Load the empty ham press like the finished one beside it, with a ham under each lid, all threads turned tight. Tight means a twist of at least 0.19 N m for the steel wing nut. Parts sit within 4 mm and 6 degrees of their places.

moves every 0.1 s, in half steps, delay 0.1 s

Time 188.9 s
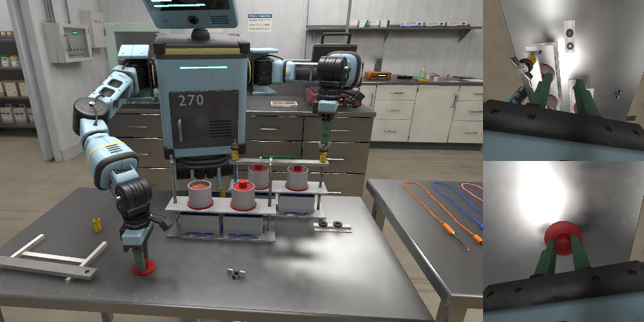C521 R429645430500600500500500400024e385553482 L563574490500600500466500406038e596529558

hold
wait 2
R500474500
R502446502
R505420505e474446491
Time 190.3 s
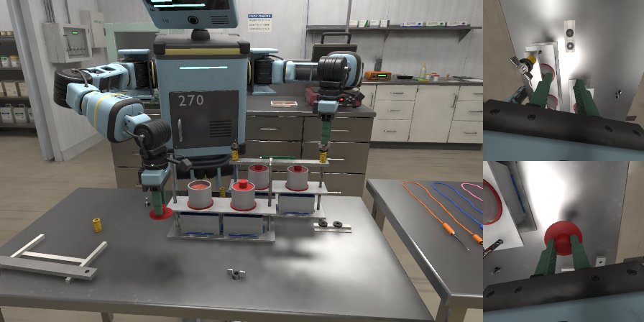C521 R443607445500600500500500400024e377530480 L563574490500600500466500406038e596529558

R557452572502500500500
R551470573
R545488574e528486496
R538504571e528492496
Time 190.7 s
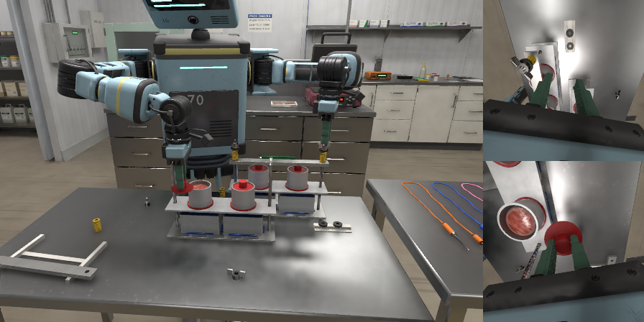C521 R455597461500600500500500400024e382525479 L563574490500600500466500406038e596529558

R533512566
R524516552
R517516539
R509508521500498500500
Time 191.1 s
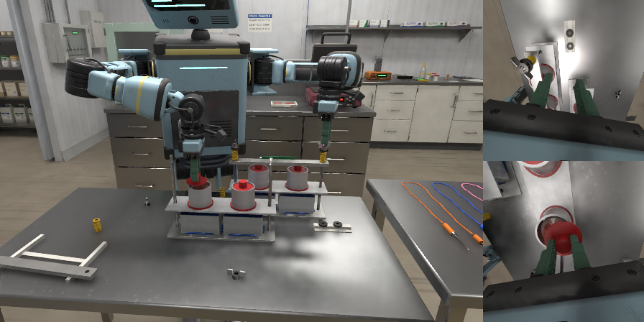C521 R463599475500600500500500400024e388524478 L563574490500600500466500406038e596529558

R503502505
hold
hold
hold
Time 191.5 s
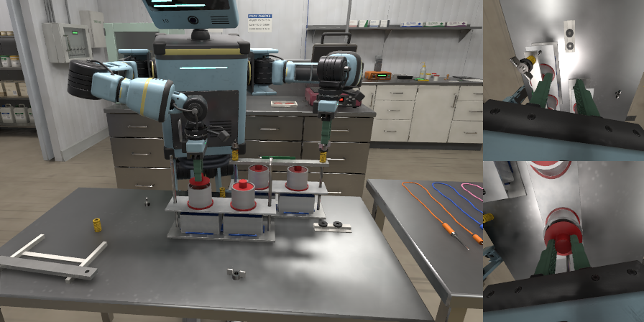C521 R464600477500600500501500400024e389525478 L563574490500600500466500406038e596529558

R498504500
R498510502
R498512502
R500512500
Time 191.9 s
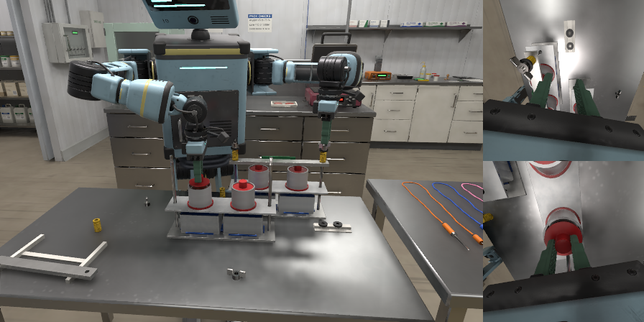C521 R464601478500600500501500400024e389526478 L563574490500600500466500406038e596529558

R500512498
R500512500
R500510500
R500510500
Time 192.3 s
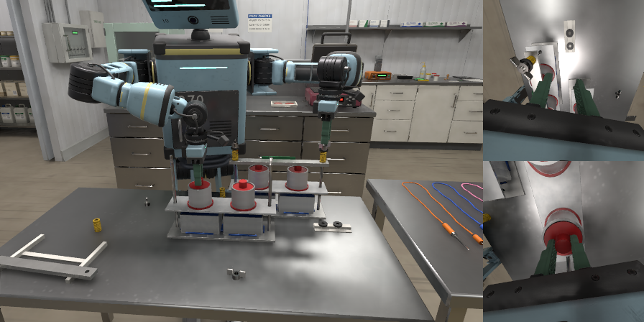C521 R463604477500600500501500400024e389527478 L563574490500600500466500406038e596529558

hold
hold
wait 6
R500500500500500500514
hold
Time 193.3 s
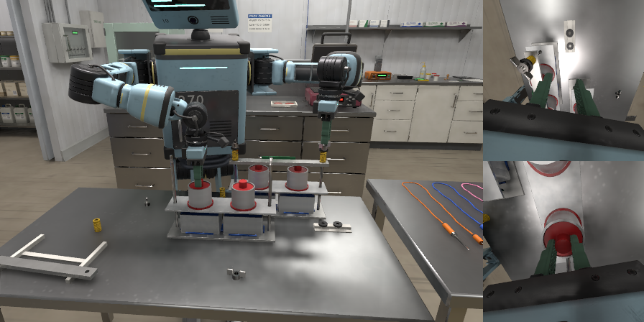C521 R463605477500600500501500400024e390528478 L563574490500600500466500406038e596529558

hold
hold
R500492500
R500470500
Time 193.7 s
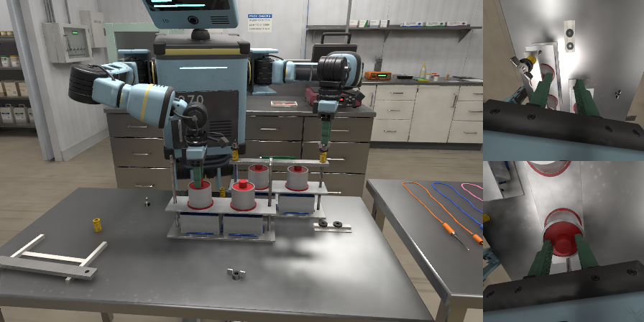C521 R463605477500600500501500400038e390528478 L563574490500600500466500406038e596529558

R500456498
R497464495
R490480484500502500512
R473488461500506500500
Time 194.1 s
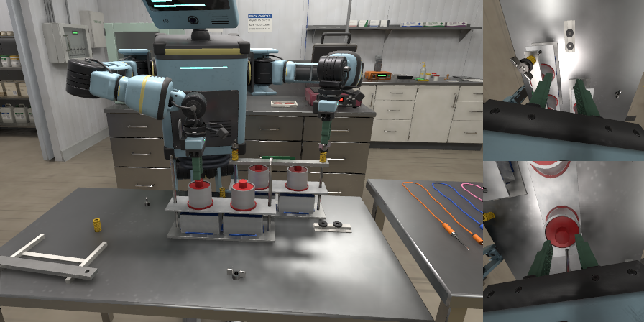C521 R463597477500600500501500400039e388524478 L563574490500600500466500406038e596529558

R454490440500508500500
R435494426500508500500
R420502423500506500500e437498512
R409512432500506500500e434502516
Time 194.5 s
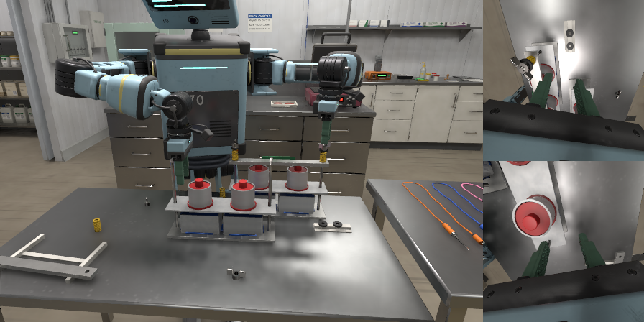C521 R449596461500600500495500400050e376524480 L563574490500600500466500406038e596529558

R405522441e432510519
R401534450500504500500e433516521
R396544457500504500500e436520524
R395546460500504500500e438520526
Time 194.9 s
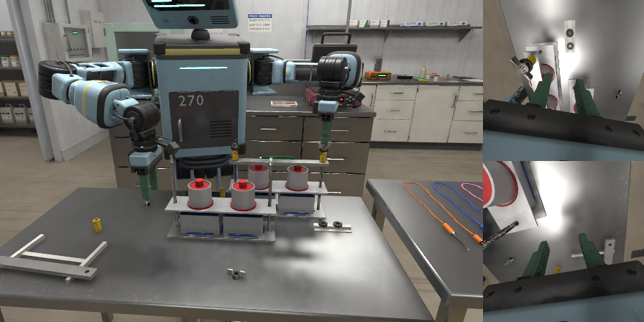C521 R430602451501600500492500400050e365526483 L563574490500600500466500406038e596529558

R397546461500504500500e444522526
R396554463e452526525
R397548461498504500500e458520525
R396548463e466520524
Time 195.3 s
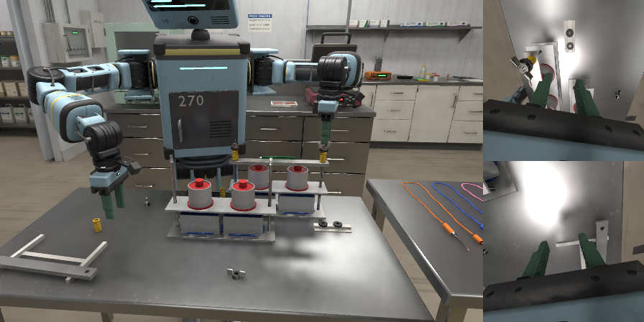C521 R404613441501600500489500401050e351532490 L563574490500600500466500406038e596529558

R396552465500504500500e472522521
R398550463500504500500
R396552463500504500500
R398548463498504500500
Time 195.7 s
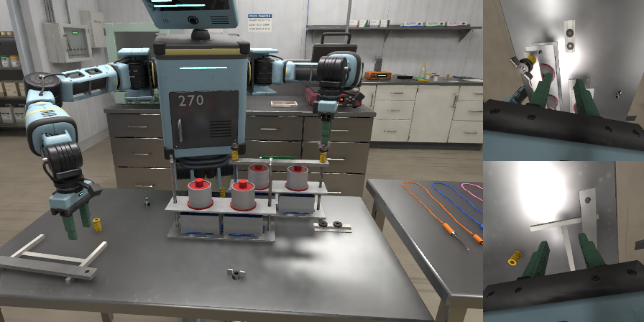C521 R384623435501600501486501401050e347536493 L563574490500600500466500406038e596529558

R402548466
R416540471500502500500
R433534476500502500500
R453524482498502500500e515514493
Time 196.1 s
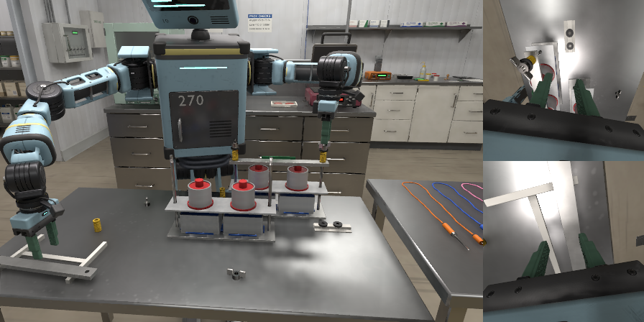C521 R362634427501600501484501401050e347544495 L563574490500600500466500406038e596529558

R471516488e511506494
R487504495
R496504501
hold
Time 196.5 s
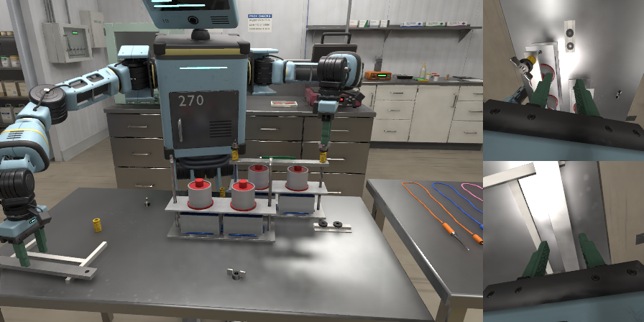C521 R358636426501600500484500401050e348545494 L563574490500600500466500406038e596529558

hold
R502510500
R502520498500502502500
R500532498
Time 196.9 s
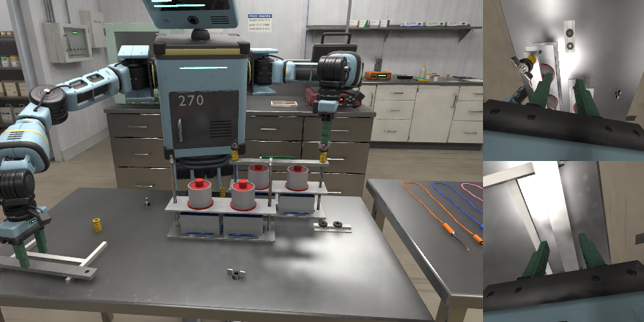C521 R359637426501600500483500401050e349546494 L563574490500600500466500406038e596529558

R500538500
R500534502
R500524500
hold
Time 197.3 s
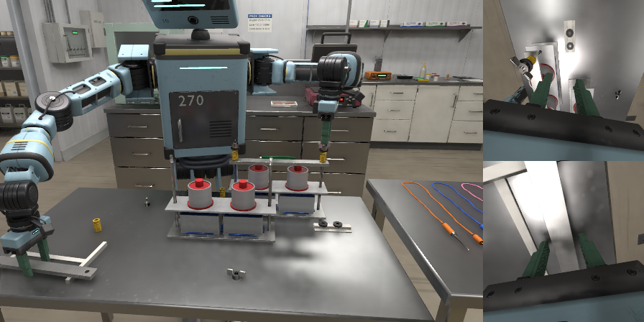C521 R359644426500600500483500402050e353551493 L563574490500600500466500406038e596529558

R500504500
hold
R500500500502500500469
hold
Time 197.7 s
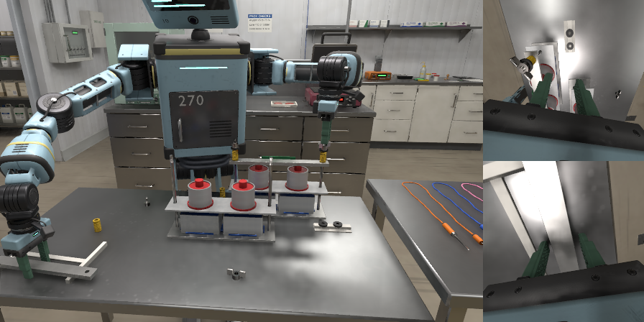C521 R358645426500600500483500402050e353552492 L563574490500600500466500406038e596529558

R500500500500500500500
hold
hold
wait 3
R500472500
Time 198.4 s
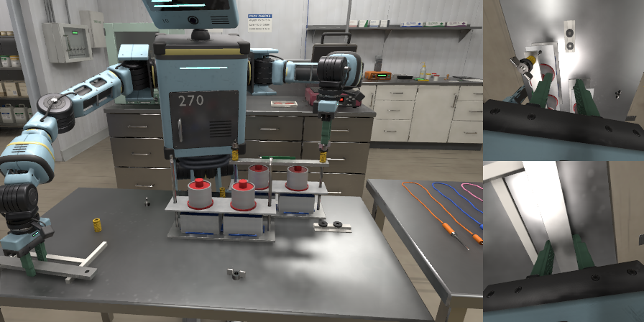C521 R359645426500600501483501402032e354552492 L563574490500600500466500406038e596529558

R504440501
R512404499
R524386507e460432513
R538390514e466436514
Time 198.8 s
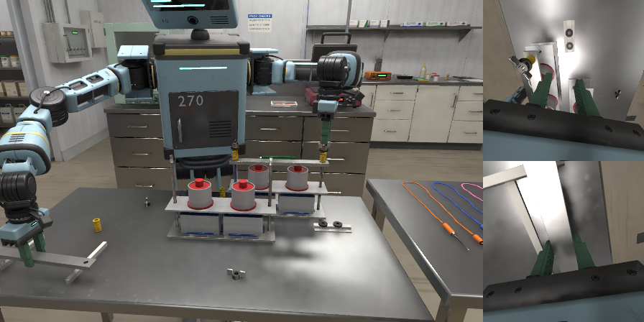C521 R359635426500600500483500401032e348545494 L563574490500600500466500406038e596529558

R554402521502498500500e476448511
R571420527e485460507
R587430532500496498500e492466502
R598436536e502470498
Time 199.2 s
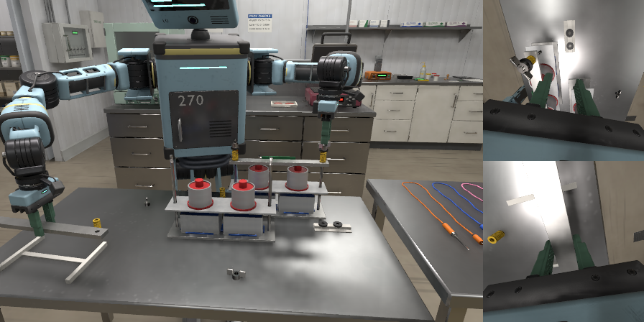C521 R370615430499600501483501401032e342534497 L563574490500600500466500406038e596529558

R603438539500496498500e512474489
R607442538500494500500e521476483
R607448540500494500500e528478479
R609448540500496498500e534478476
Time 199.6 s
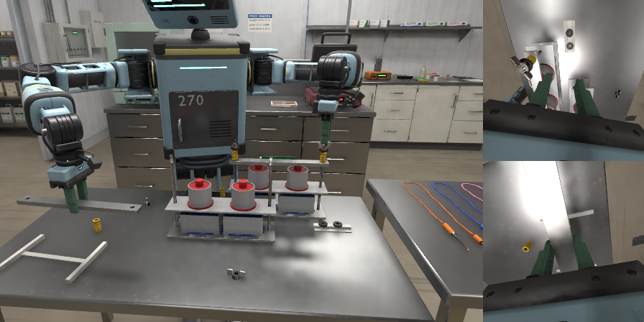C521 R392603439499600501486501401032e344528495 L563574490500600500466500406038e596529558

R609450540500496498500e541476473
R607456542500494500500e551480470
R609454542500494498500e557478471
R609456542500494498500e563476470
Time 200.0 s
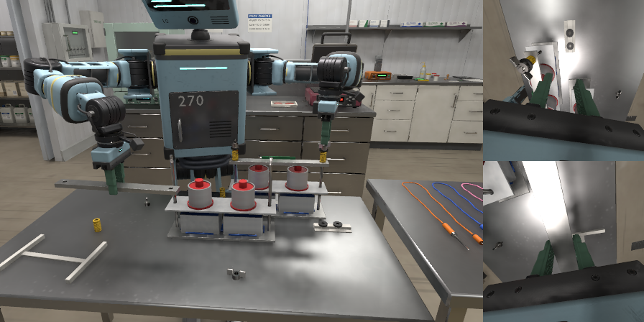C521 R415594447499600501489501401032e353524489 L563574490500600500466501406038e596529558

R608464544e571482468
R609460542500496500500e576480473
R609454540500494498500e581476478
R608460544e584478482
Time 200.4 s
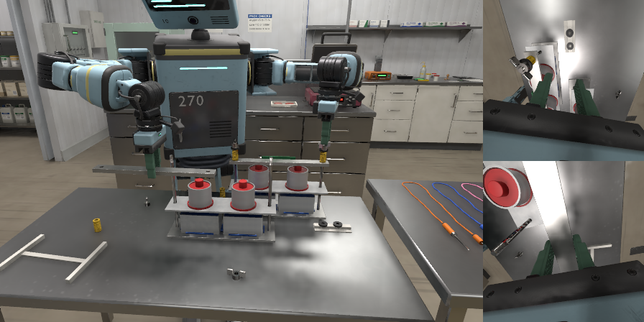C521 R439586456499600500492500400032e368519483 L563574490500600500466500406038e596529558

R606466544500496500500e589482485
R604470547e592482490
R601476550e589486495
R590488548e582494499
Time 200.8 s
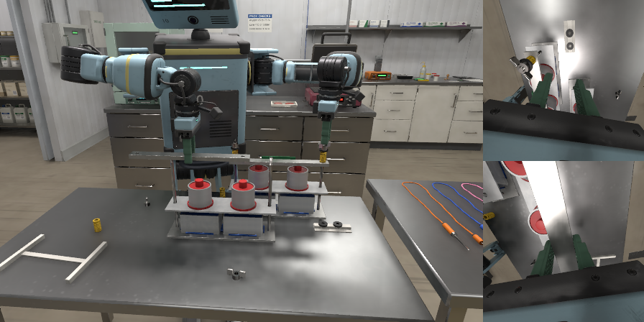C521 R463579466499600500495500400032e388515479 L563574490500600500466500406038e596529558

R574496541500502498500e568498503
R554500531e550500503
R535502521e533500503
R516502509e516502500
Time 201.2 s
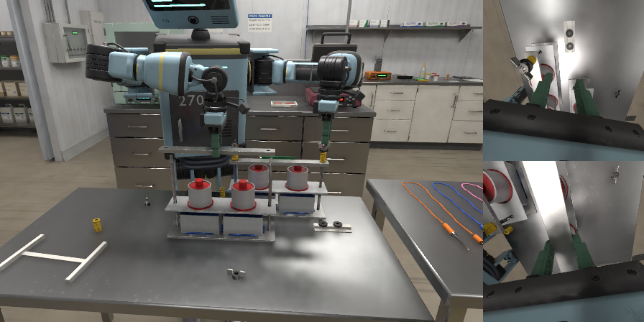C521 R480579475500600500494500400032e403515479 L563574490500600500466500406038e596529558

Re504498501
R498492500
hold
hold
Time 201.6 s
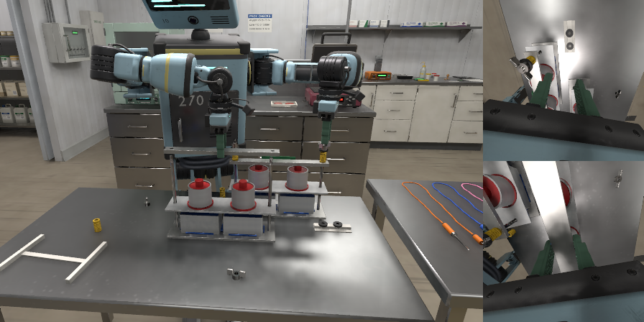C521 R482580476500600501494501400032e405515479 L563574490500600500466500406038e596529558

hold
R498496502
R495498505
hold
R498496502
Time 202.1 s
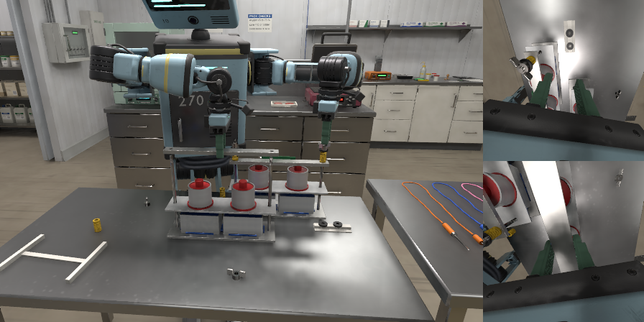C521 R481580476500600501494501400032e405515479 L563574490500600500466500406038e596529558

hold
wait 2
R500496500
R500500500
R500502502
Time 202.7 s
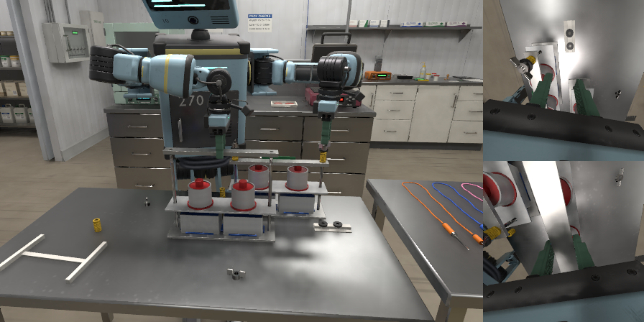C521 R481581476500600500494500400032e405516479 L563574490500600500466500406038e596529558

R500504502
R500504502
R500506502502500500500
R500506500
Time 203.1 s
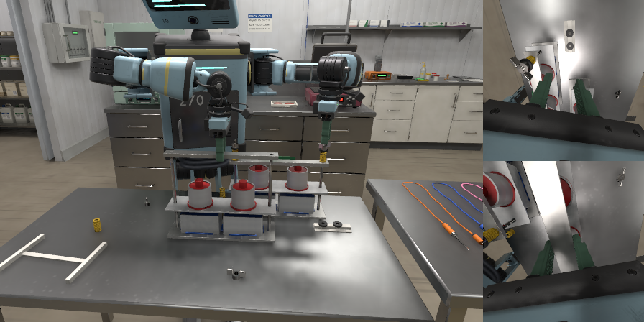C521 R481583477500600501494501400032e405517479 L563574490500600500466500406038e596529558

R500506500
R500504500
R498504500
R498504500
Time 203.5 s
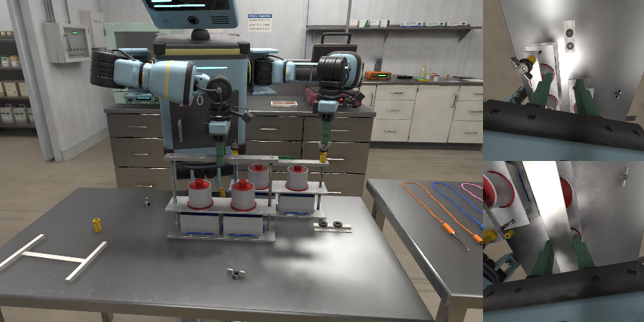C521 R481586477500600501494501400032e405519479 L563574490500600500466500406038e596529558

R500506500
R500506502
R500506502e502498502
R500504502e502498502
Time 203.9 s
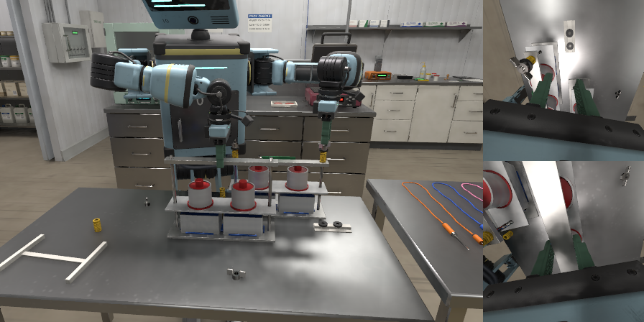C521 R481588477500600501494501400032e405520479 L563574490500600500466500406038e596529558

R500500500e502498500
hold
hold
hold
